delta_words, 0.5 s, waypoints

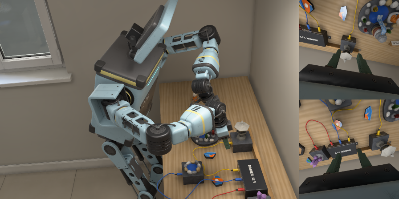R 234 1175 1196, 26 97 1, 0 -1 100, 50. L 225 1176 1384, 39 92 0, -1 0 100, 49. Base. Camera 1398, -6 60 80, 99 10 0

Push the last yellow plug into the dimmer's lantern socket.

R left 4 up 19 tipaway 0 L left 5 up 18 tipaway 0 B500500500
